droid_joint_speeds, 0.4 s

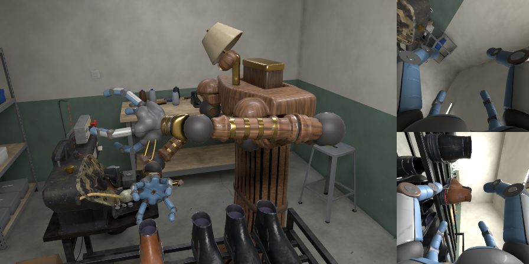R joints 3 50 -68 104 44 -26 55, 565 433 1178, 18 98 0, 73 -13 67, 134, tips 0 -77 179, 77 0 179, 0 76 179, -77 1 178. L joints 102 111 -76 107 14 32 14, 662 439 1526, 75 -66 -1, 66 75 -4, 150, tips 0 85 179, 85 0 179, 0 -85 179, -85 0 179. Torso joints 325. Base. Camera 703 1384 1823, -30 -89 -36, -94 33 -4

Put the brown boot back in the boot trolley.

[0.01, -0.01, 0.00, 0.01, 0.01, 0.00, -0.02, 0.32, 0.000, 0.000, 0.000, 0.000, 0.000, 0.000, 0.000, 0.000, 0.000, 0.000, 0.000, 0.000, 0.00, 0.00, 0.00, 0.00, 0.00, 0.00, 0.00, 0.23, 0.000, 0.000, 0.000, 0.000, 0.000, 0.000, 0.000, 0.000, 0.000, 0.000, 0.000, 0.000, 0.002, 0.000, 0.000, 0.000]
